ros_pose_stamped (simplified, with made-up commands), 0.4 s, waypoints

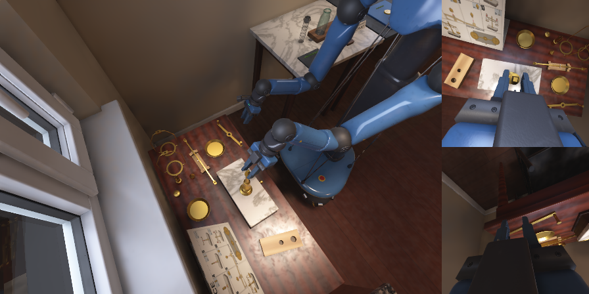R 535 -232 64, 40 -1 -92, 16 99 5, 30. L 721 119 274, 56 5 -83, 9 -100 0, 27. Base. Camera 908 381 1054, -16 -46 -88, -90 43 -6
right_pose: {position: {x: 0.5351, y: -0.2316, z: 0.0636}, orientation: {x: 0.083, y: 0.976, z: 0.010, w: 0.202}}
right_gripper: {position: 0.0301}
left_pose: {position: {x: 0.7213, y: 0.1188, z: 0.2738}, orientation: {x: -0.955, y: -0.042, z: -0.294, w: 0.014}}
left_gripper: {position: 0.0274}
base: {forward: 0.0000, left: 0.0000, turn_left: 0.000}

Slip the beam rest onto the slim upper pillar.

right_pose: {position: {x: 0.5407, y: -0.2366, z: 0.0639}, orientation: {x: 0.151, y: 0.966, z: 0.030, w: 0.206}}
left_pose: {position: {x: 0.7122, y: 0.1187, z: 0.2912}, orientation: {x: -0.955, y: -0.042, z: -0.294, w: 0.014}}
base: {forward: 0.0002, left: 0.0000, turn_left: 0.000}
